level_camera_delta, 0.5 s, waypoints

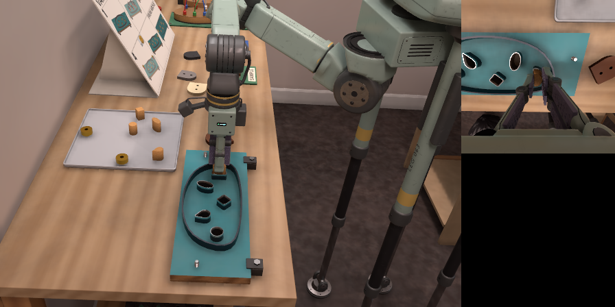R 11 625 796, 0 100 -1, 0 1 100, 14. Base. Camera 687, 3 60 80, 100 -6 0

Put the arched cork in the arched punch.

R500513500501501500495 B499500500
